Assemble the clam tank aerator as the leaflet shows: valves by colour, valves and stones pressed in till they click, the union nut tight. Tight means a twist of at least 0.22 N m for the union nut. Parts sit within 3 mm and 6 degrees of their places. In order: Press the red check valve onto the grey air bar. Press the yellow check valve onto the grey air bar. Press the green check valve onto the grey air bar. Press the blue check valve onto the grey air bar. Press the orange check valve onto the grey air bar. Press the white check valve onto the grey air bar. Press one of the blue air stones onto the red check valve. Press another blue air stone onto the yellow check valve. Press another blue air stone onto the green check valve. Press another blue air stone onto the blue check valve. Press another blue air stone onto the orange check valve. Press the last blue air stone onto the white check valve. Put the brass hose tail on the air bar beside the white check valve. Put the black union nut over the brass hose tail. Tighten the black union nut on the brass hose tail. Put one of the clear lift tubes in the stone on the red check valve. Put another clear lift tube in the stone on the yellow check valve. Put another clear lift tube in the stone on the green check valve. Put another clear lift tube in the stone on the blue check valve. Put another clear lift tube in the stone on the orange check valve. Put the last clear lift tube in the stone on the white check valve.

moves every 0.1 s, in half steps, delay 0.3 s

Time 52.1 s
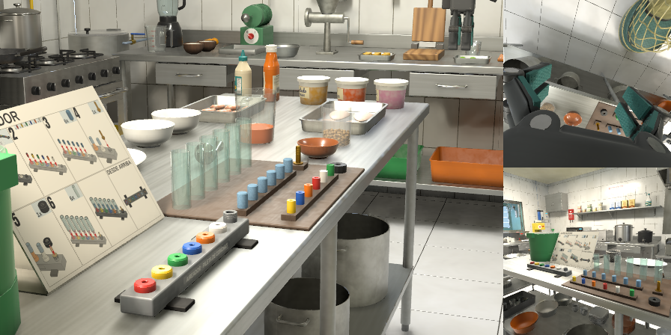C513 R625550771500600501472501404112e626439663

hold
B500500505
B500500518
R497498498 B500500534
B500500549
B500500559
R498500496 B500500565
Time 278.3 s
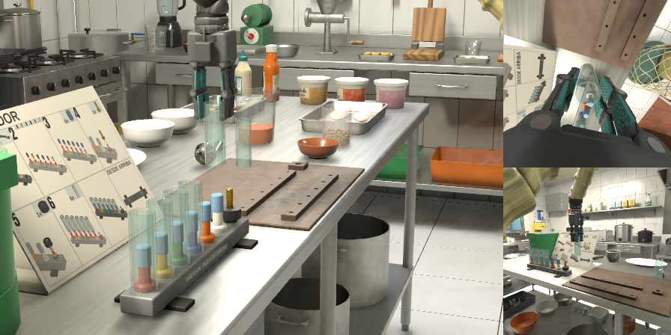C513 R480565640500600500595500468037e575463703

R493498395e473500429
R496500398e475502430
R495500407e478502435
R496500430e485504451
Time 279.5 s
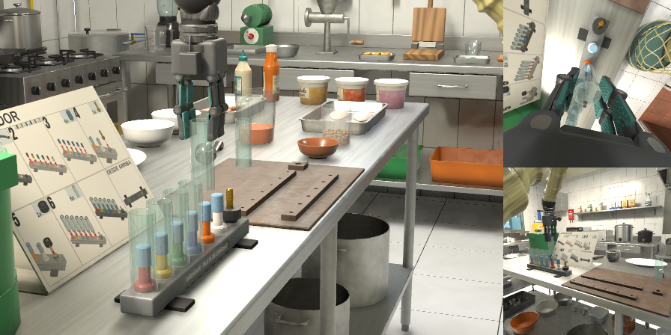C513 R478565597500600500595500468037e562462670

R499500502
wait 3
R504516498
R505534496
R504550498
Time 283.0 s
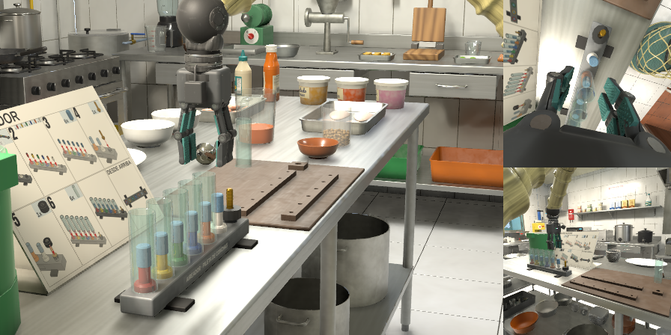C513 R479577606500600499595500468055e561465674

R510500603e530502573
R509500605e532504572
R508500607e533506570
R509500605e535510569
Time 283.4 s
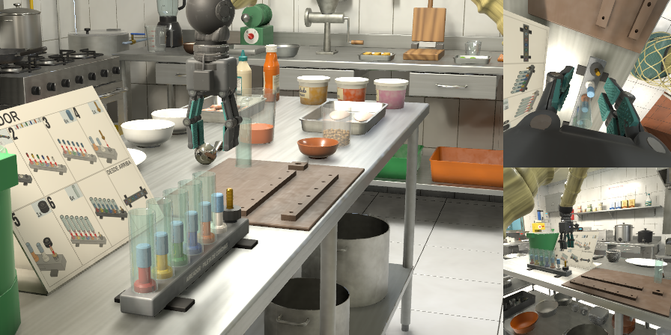C513 R481576629500600499595500468055e567464692

R509498605e536510565
R509500605e536512565
R508500604e537514563
R508500604e537516561
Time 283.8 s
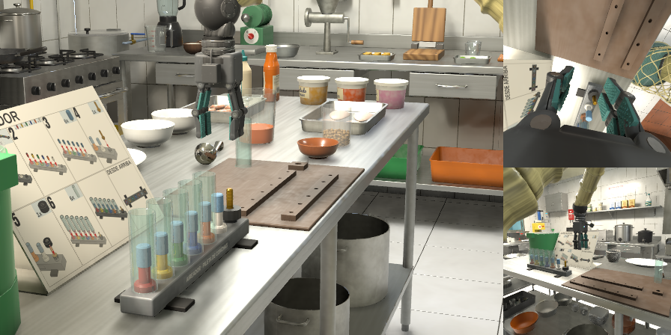C513 R483576653500600499595500468055e575466708

R510498603e539516557
R510498603e538518554
R508500604e537522553
R508500604e536522551
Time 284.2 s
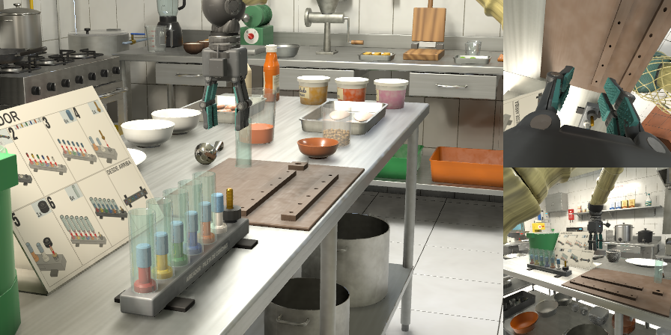C513 R485576677500600499595500468055e584469723

R508500604e535524548
R508498604e535524545
R510498603e533524544
R508498604e533524541
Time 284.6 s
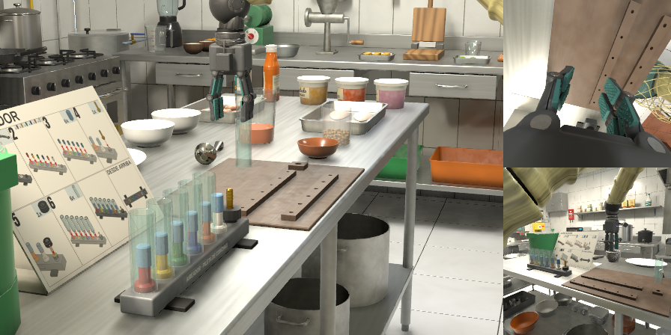C513 R487576700500600499595500468055e593474736

R508500604e530526537
R508500604e527528535
R508500604e527528532
R509504602e522528529
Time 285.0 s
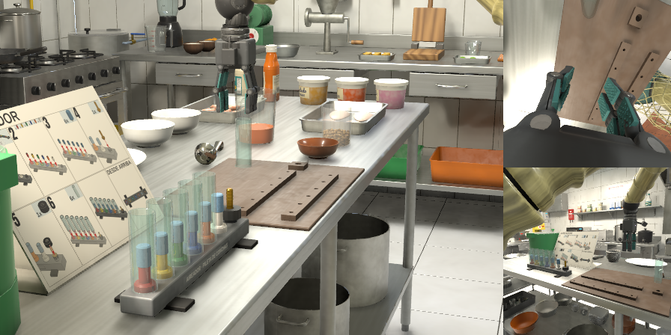C513 R489576724500600499595500468055e601480746

R508510597e518528527
R505516585e512526522
R504522558e504522515
R503522531
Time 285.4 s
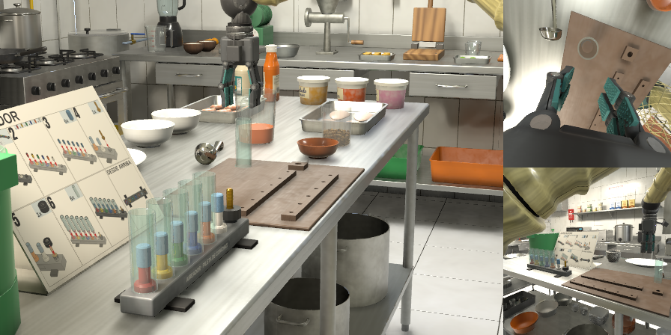C513 R491577748500600499595500468055e607487754

R502512511
hold
hold
R500496493
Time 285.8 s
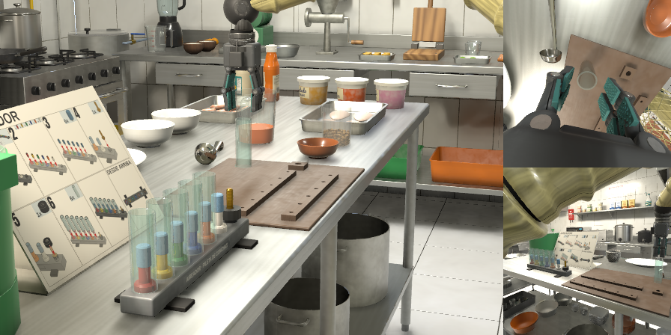C513 R492582760500600499595500467055e608493758

hold
hold
R501498496
R499498497
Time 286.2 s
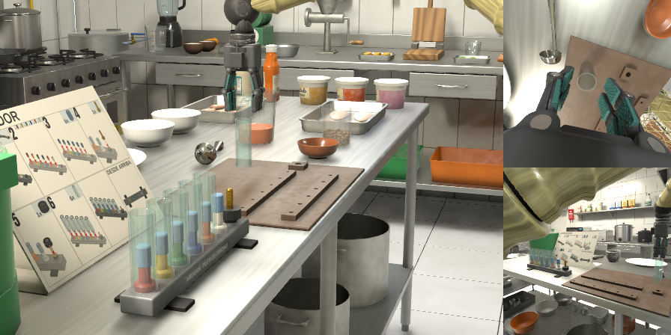C513 R492582760500600500595500468055e608492758

hold
hold
R502502501
hold
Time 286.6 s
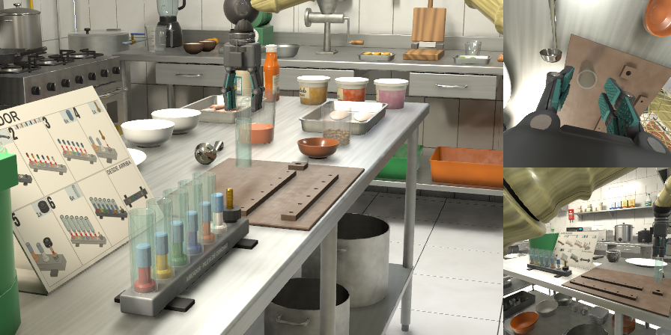C513 R492581758500600500595500468055e608492758

R501506496
R501524496
R501540498
R501548498
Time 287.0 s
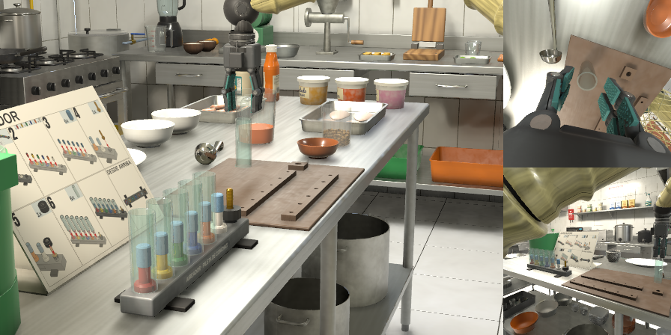C513 R492582759500600500595500467055e608492758

R501542498
R502530501
R502516501500500500460
R501502498500500500460
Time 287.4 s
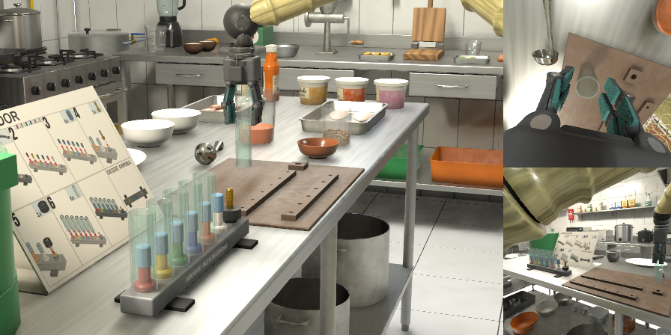C513 R492591759500600500595500468055e606495758

R501496496500500500460
Re504508505
hold
hold
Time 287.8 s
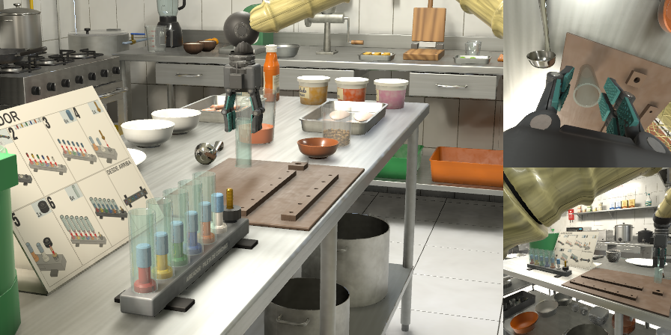C513 R492595759500600500595500468055e605496758

R500498500500500500460
R502500501500500500490
R500500500500500500490
R501498498500500500490
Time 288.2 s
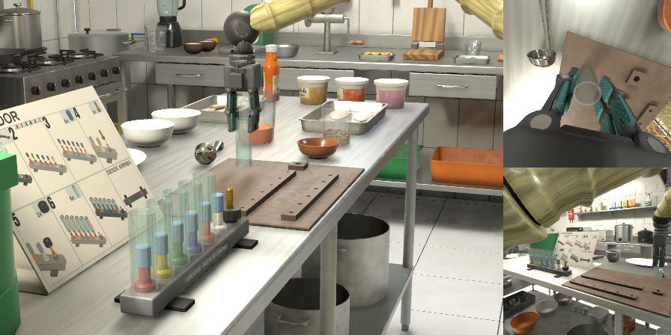C513 R492594759500600500595500468037e605497759

hold
hold
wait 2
R500500500
R502500501
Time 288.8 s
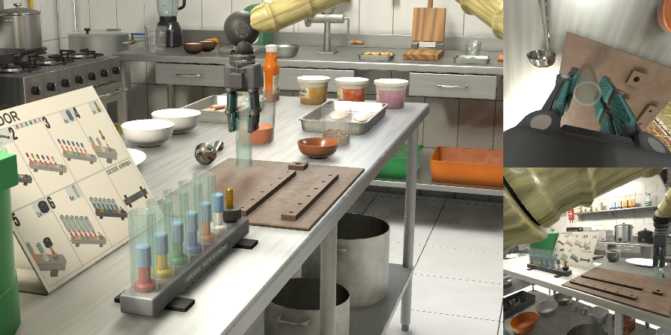C513 R492594759500600500595499468037e606497759

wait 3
R500496500
R500488500
R499472497
R500454493
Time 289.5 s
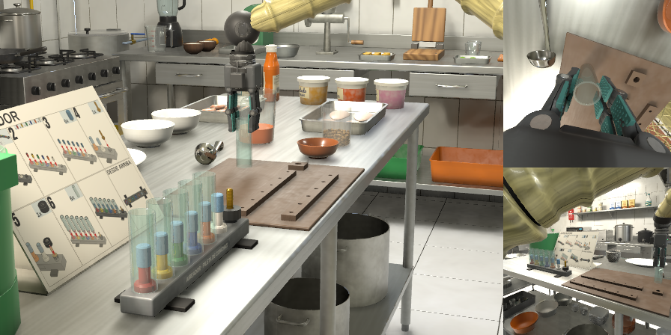C513 R492594759500600500595500468037e606497759

R501428484
R500410471e515466488
R498408448e509462482
R496418427e502458475
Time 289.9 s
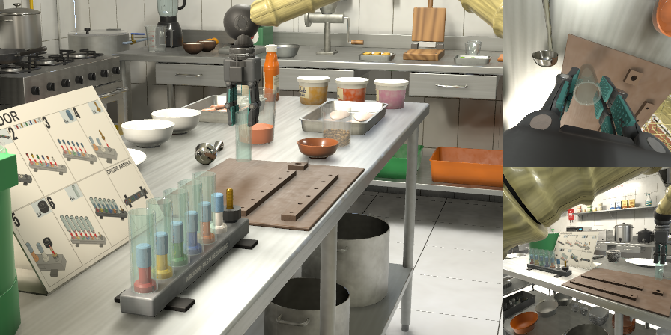C513 R492589759500600500595500468037e607495758

R495440407e493460471
R495460393500500500500e487464469
R494480390e481472471
R494492390e475476469
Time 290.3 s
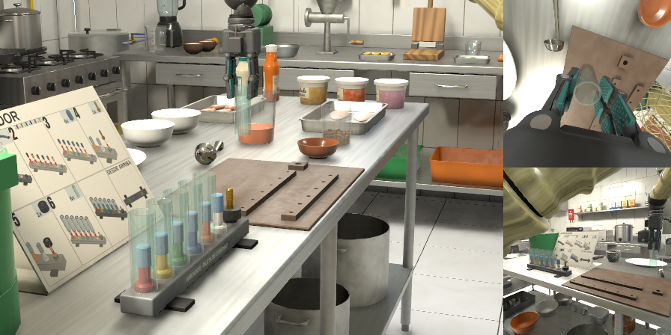C513 R491570750500600500595500468037e609485754

R493500392e472478467
R492502396e471478464
R494504397e469476460
R495502393e467476456
